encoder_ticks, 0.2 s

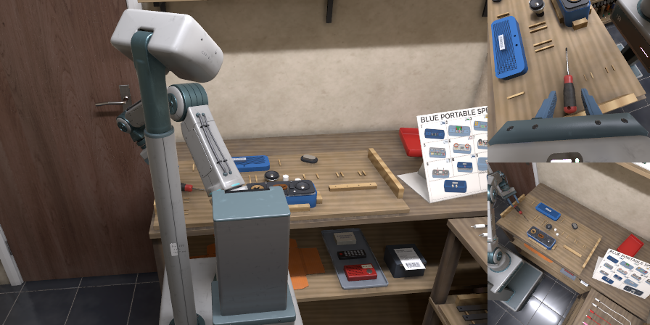R joints -24 40 15 82 -29 90 -27, 513 206 103, -15 -55 -82, -96 28 -1, 48. Torso joints 412. Base. Camera -734 58 820, 87 -7 -49, -10 -99 -2
1771,2500,2219,2982,1719,3071,1739,48,412,0,0,2048

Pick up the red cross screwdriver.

1771,2506,2219,2982,1719,3065,1740,48,412,0,0,2048
